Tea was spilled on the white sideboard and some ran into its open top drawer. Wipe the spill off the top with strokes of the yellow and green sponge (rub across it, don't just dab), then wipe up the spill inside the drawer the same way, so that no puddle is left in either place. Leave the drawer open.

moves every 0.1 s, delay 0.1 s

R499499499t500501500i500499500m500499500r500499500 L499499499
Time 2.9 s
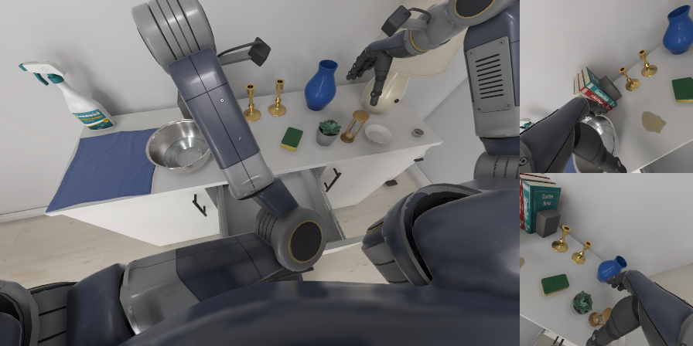C558 R566569356500600500480500598096t515488623i521606624m504606625r487607622l472604602e612567286 L472575336500600500520500402096t515512623i521394624m504394625r487393622l472396602e509574264

R497501499500498500500t500505501i500495501m500495500r500495500l500497502
R493503500500495500500t500504501i500494501
R488506502500491500500t500507501i500493501m500495500r500495500l500497502
R484509504500488500500m500495500r500495500l500496502
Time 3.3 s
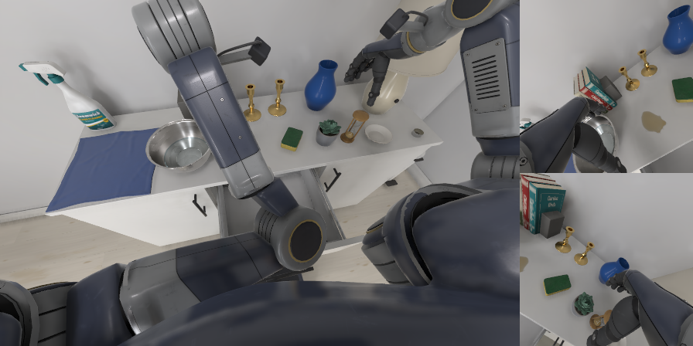C558 R563571357500600500473500596092t515493624i521599625m504601625r488601622l472601604e611568287 L472574336500600500520500402096t515512623i521394624m504394625r487393622l472396602e508573264

R481512505500486500500t500503500i500499500m500499500l500496502
R480513505501484500500t500509501i500496500m500498500r500497500
R481513505501483500500t500501500i500501500
R481514504500482500500t500509501i500496501m500496500
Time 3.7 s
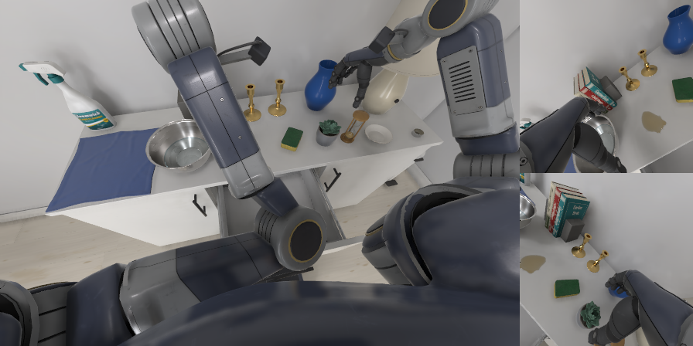C558 R555577359500600500451500587081t515501625i521595626m504598625r488597622l472598606e608573291 L472574336500600500520500402096t515512623i521394624m504394625r487393622l472396602e508573264

R481515504500482500500t500497499i500501500m500498500e493510507
R482516504501483500500e493508507
R483516504500483500500 L499500498
R483517504500483500500
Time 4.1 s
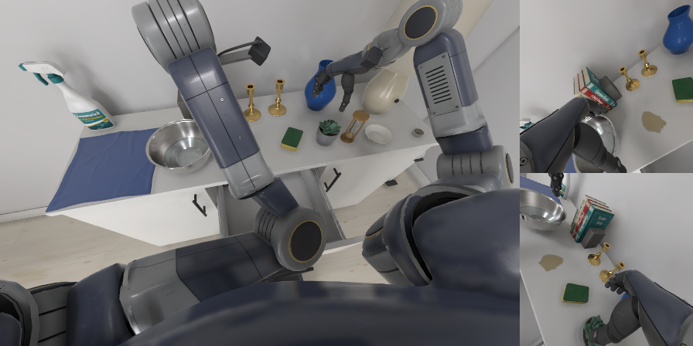C558 R548584362500600500429500571082t515498624i521596626m504596625r488597622l472597606e605577295 L472574336500600500520500402096t515512623i521394624m504394625r487393622l472396602e509573264

R483519504500483500500t500499500
R482522504500484500500
R480529505501487500500
R478537506501491500500e488518504
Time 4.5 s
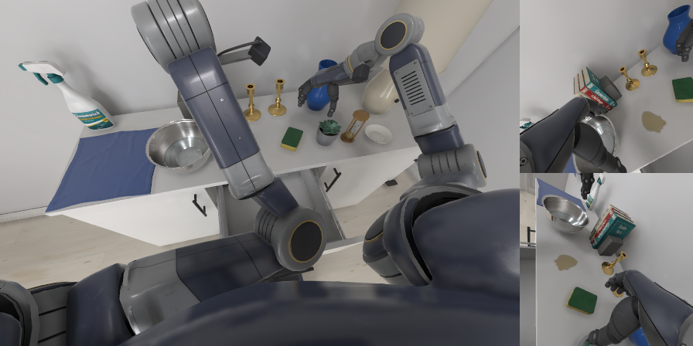C558 R540595364500600500415500552084t515497624i521596626m504596625r488597622l472597606e600583298 L472574336500600500520500402096t515512623i521394624m504394625r487393622l472396602e509573264

R479540505500493500500e489518502
R483538504500495500500e489518500
R487533502501496500500e491517498
R490529501501496500500e493514498
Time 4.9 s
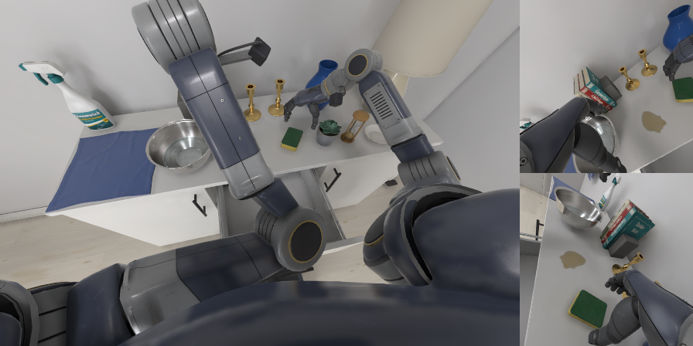C558 R532612367500600500410500544083t515497624i521596626m504596625r488597622l472597606e595590298 L472575336500600500520500402096t515512623i521394624m504394625r487393622l472396602e509574263

R493524501500497500500
R495519501500498500500
R496512500
R498504499500499500500
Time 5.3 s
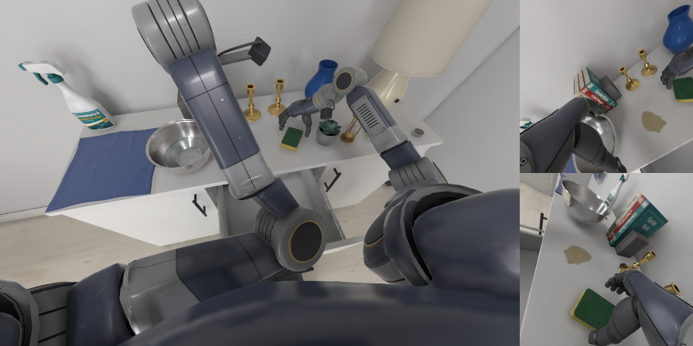C558 R530620367500600500409500541083t515497624i521596626m504596625r488597622l472597606e593594298 L472574336500600500520500402096t515512623i521394624m504394625r487393622l472396602e509574264

hold
hold
hold
hold
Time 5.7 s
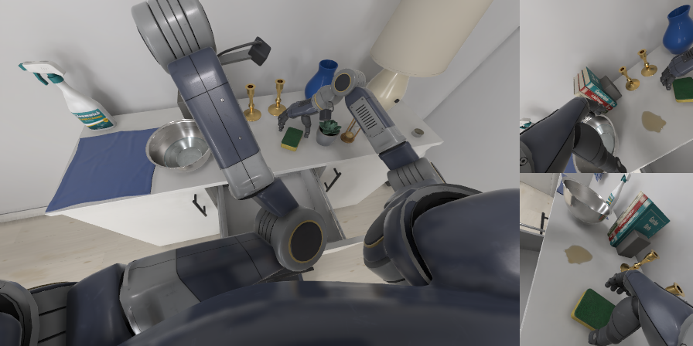C558 R530621367500600500408500540083t515497624i521596626m504596625r488597622l472597606e593594298 L472574336500600500520500402096t515512623i521394624m504394625r487393622l472396602e509573264

R499499498
R499498498
hold
hold
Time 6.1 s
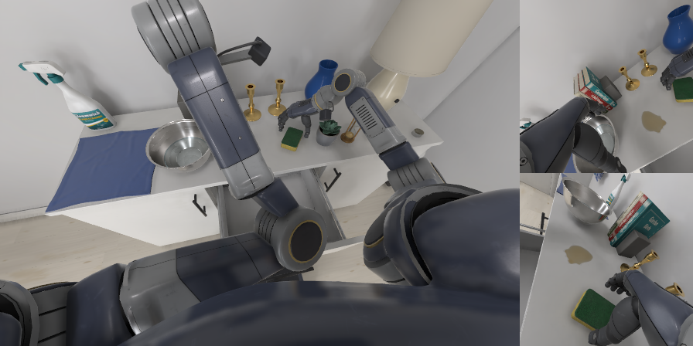C558 R530620367500600500409500540083t515497624i521596626m504596625r488597622l472597606e593594298 L472574336500600500520500402096t515512623i521394624m504394625r487393622l472396602e509573264

R499501499t500502500m500499500l500501499
R499507500t500504501r500497500l500498501
R499515500501500500500t500511501i500496500m500497500
R499519500t500503500i500500499m500499500r500498500
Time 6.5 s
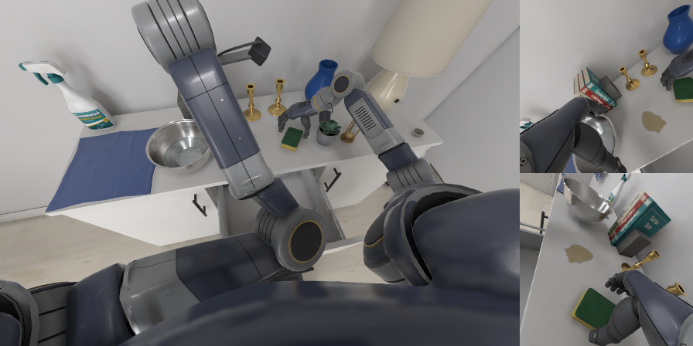C558 R530624367500600500408500540078t515502625i521595626m504595625r488595622l472597606e592596297 L472574336500600500520500402096t515512623i521394624m504394625r487393622l472396602e509573264

R500520500t500508500i500497500m500498500
R500517500500501500500t500495499i500501500m500499500
R499512499i500499500
R499505499
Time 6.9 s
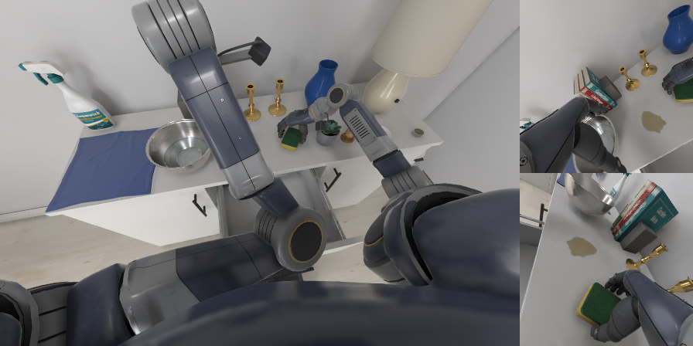C558 R530631368500600500409500541076t515503624i521594625m504593625r488594622l472595607e591600295 L472574336500600500520500402096t515512623i521394624m504394625r487393622l472396602e509573264

Rt500497500
hold
hold
Rt500505500i500495500m500496500r500496500l501496501
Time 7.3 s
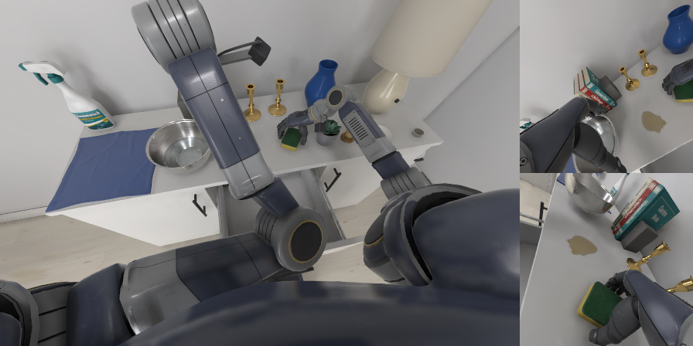C558 R530632368500600500409500541078t515500624i521593625m504593625r488594622l472595607e591600295 L472574336500600500520500402096t515512623i521394624m504394625r487393622l472396602e509574264

Rt500512500i500488500m500488500r500488500l501489502
Rt500511501i500494501m500497500r500493500l500495502
Rt500502500i500498500m500498500r500498500l500495501
Rt500503500i500497500m500496500r500497500l500497500
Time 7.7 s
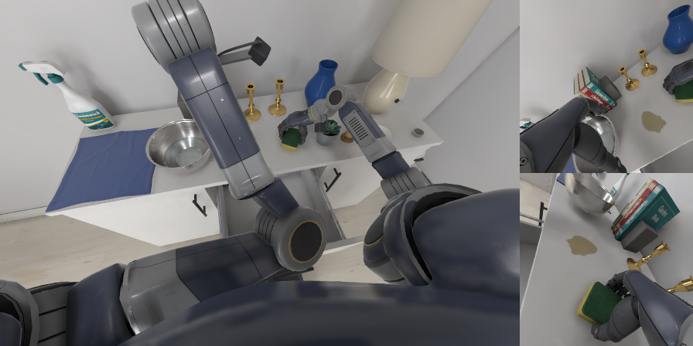C558 R530632368500600500409500541063t515509625i521586626m504587625r488586622l472588609e591600295 L472574336500600500520500402096t515512623i521394624m504394625r487393622l472396602e509574264

Ri500497500m500495500
Ri500496500
Rt500510500i500495500m500497500r500495500l500496500
Rt501526497i500487499m500493499r500495500
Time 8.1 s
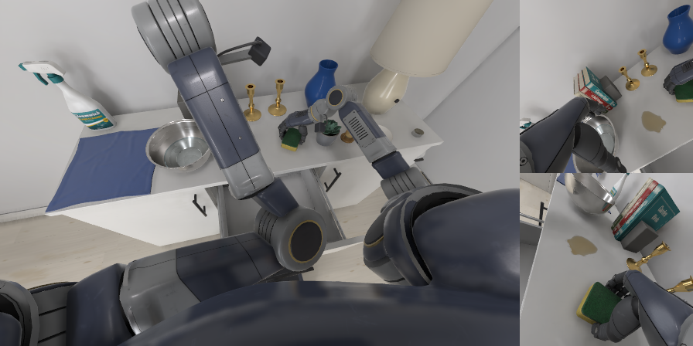C558 R530632368500600500409500541058t515510625i521583626m504583625r488583622l473583609e591600295 L472574336500600500520500402096t515512623i521394624m504394625r487393622l472396602e509574264

Rt503536492i500481497m500490498r500495500l500496500
R498500498t502528493m500490498r500493500l500495500
R491501494t500515496i500488498m500491499r500490500l500492500e500499500
R482502490t499505499i500492499r500489500l500491500
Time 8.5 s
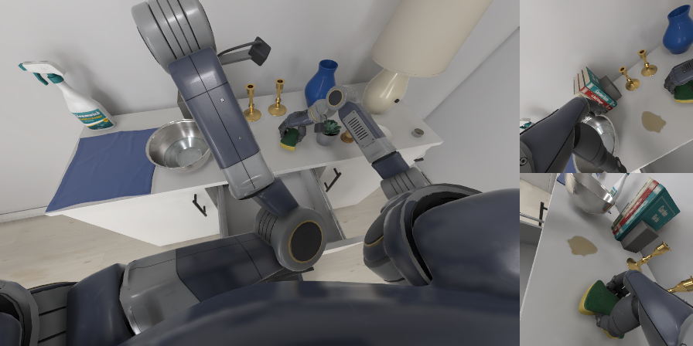C558 R528632367500600500409500541030t517528622i521573625m504575624r487577622l473577609e591600295 L472575336500600500520500402096t515512623i521394624m504394625r487393622l472396602e509574264

R473501486t499502500i500494500m500495500
R467500483t499502500i500496500r500494499l500496500
R464500482t499503500i500497500m500498500
R463500483t499503500i500498500m500499500l500498500e490502508
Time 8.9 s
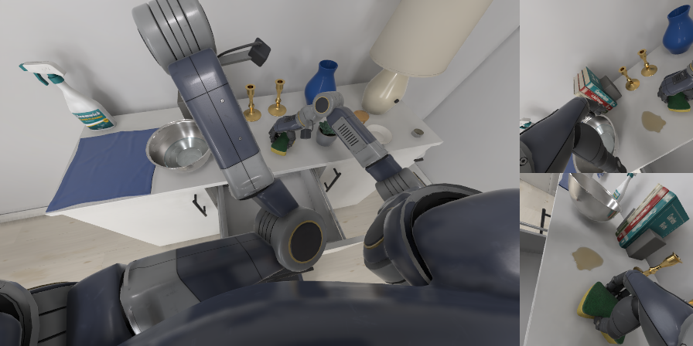C558 R515633361500600500409500541037t516520624i521572625m504572625r487570622l472571609e588602296 L472575336500600500520500402096t515512623i521394624m504394625r487393622l472396602e509574264

R462500486t499504500
R461500489t499505499i500498500
R460500490t499505499i500498500
R461500490
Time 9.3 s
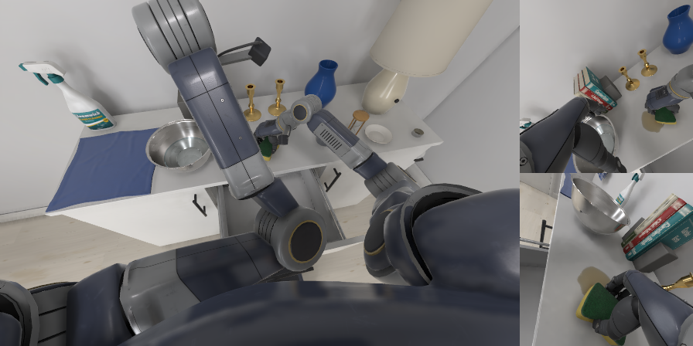C558 R499633356500600500409500541043t516515625i521574626m504573625r487570622l472570609e581602301 L472575336500600500520500402096t515512623i521394624m504394625r487393622l472396602e509574264

R462500490e481497515
R463500491i500498499e481495515
R467500493
R474500492t499507500
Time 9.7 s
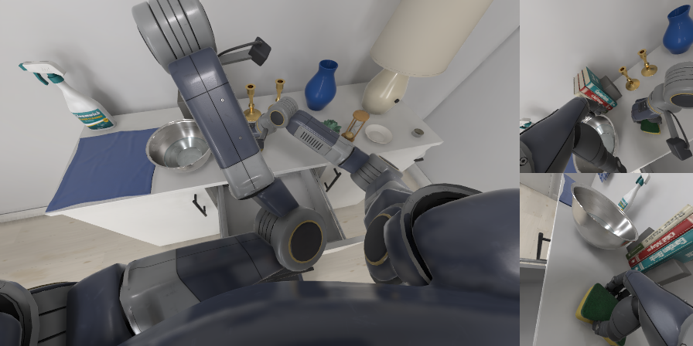C558 R483633353500600500409500541044t516514625i521574625m504573625r487570622l472570609e573601308 L472574336500600500520500402096t515512623i521394624m504394625r487393622l472396602e509574264

R493500492i500498500
R513500492
R526500496i500498500m500499500
R531500500m500499500
